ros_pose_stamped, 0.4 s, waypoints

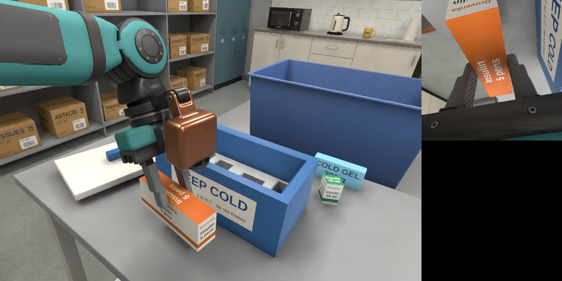R 356 -79 121, -3 -40 -92, 100 -7 0, 39. Camera 134 -327 399, 69 54 -48, 64 -77 4
pose: {position: {x: 0.3564, y: -0.0792, z: 0.1210}, orientation: {x: 0.716, y: 0.667, z: -0.151, w: 0.140}}
gripper: {position: 0.0393}

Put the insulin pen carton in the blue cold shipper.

pose: {position: {x: 0.4204, y: -0.0783, z: 0.2110}, orientation: {x: 0.693, y: 0.691, z: -0.146, w: 0.144}}
gripper: {position: 0.0346}
